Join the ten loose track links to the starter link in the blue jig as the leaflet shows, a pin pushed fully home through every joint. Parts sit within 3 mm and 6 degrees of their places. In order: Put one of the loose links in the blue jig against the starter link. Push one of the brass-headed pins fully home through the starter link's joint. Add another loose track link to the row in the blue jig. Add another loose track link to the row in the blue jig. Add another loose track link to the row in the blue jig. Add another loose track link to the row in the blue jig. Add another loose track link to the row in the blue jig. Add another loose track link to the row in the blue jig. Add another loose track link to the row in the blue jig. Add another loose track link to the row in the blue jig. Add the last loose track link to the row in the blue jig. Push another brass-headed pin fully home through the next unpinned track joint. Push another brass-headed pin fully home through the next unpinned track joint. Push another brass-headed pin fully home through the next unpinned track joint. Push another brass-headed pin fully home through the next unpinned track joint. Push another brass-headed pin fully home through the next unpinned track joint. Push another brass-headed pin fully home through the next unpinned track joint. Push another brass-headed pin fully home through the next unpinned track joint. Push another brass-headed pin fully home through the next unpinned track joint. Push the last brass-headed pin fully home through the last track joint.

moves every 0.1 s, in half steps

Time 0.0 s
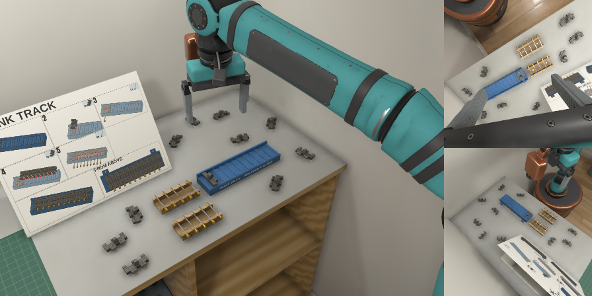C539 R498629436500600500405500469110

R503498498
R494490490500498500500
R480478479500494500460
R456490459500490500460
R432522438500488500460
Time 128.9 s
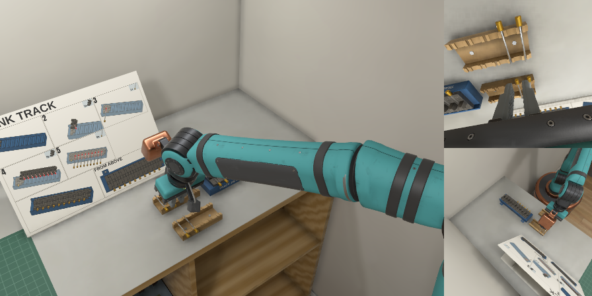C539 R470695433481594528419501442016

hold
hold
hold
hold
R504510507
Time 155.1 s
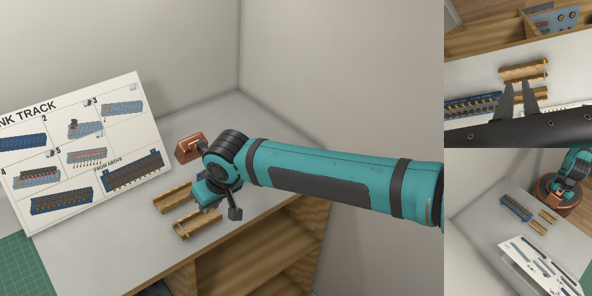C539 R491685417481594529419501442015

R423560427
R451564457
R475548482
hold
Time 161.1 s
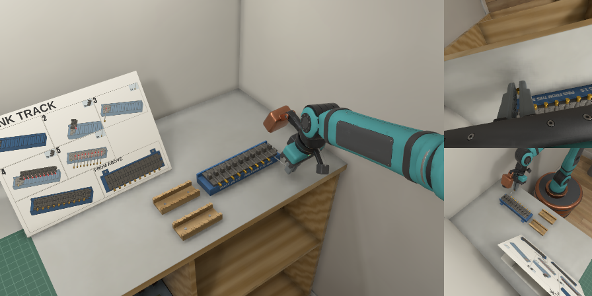C539 R549700469480594528418500443007

R493498507
R491498512
R486498520
R482498528
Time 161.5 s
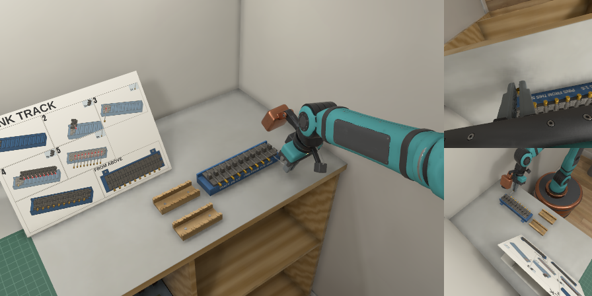C539 R548700470480594528418500443007

R475498536
R471496541
R471496541
R474496537
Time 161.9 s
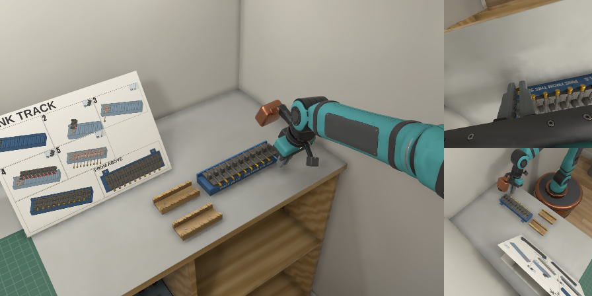C539 R544700476480594528418500443007

R478496532
R482496525
hold
hold
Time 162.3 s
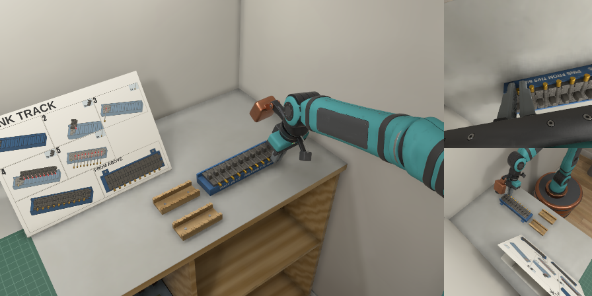C539 R540700481480594528418500443007

R498498501
R498498501
hold
hold
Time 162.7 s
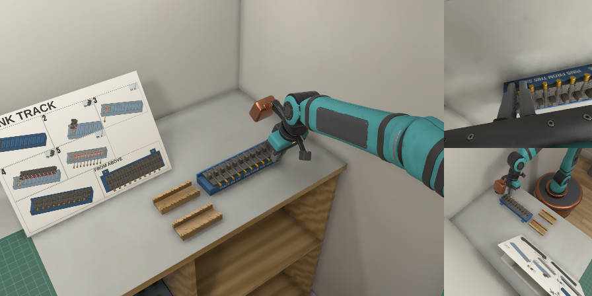C539 R540700481480594528418500443007

R498498501501500502510
R498498501501500502506
hold
hold
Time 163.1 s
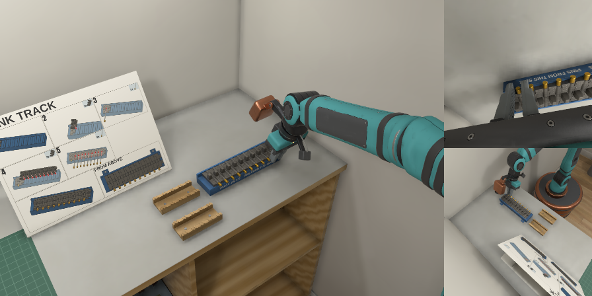C539 R540700481480594528418499443013

R505486492
R510466482
R504436472502500499517
R485406464
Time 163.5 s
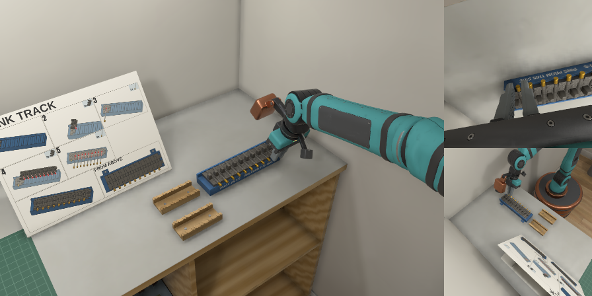C539 R541696480480594528418500443016

R463392466
R445388471
R440410475
R446440481
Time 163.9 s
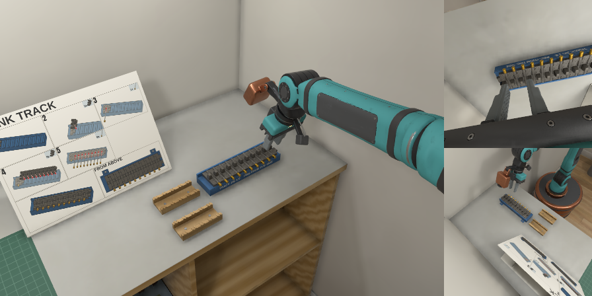C539 R534680475481594529418501443030

R461470486
hold
hold
hold
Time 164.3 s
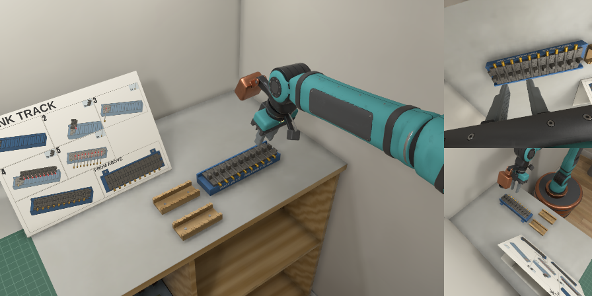C539 R529677473481594528418500443030

hold
hold
hold
hold
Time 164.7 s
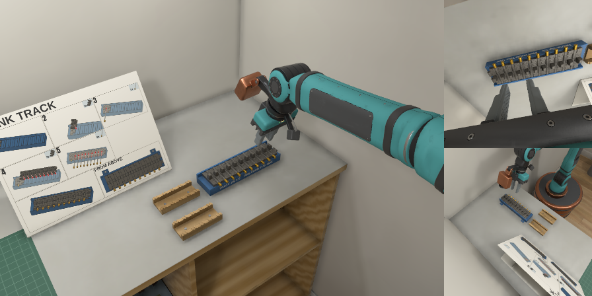C539 R529677473480594528418500442030

hold
hold
hold
hold
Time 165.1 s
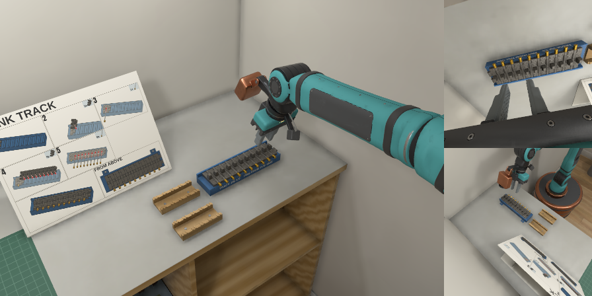C539 R529677473480594528418500442030

done
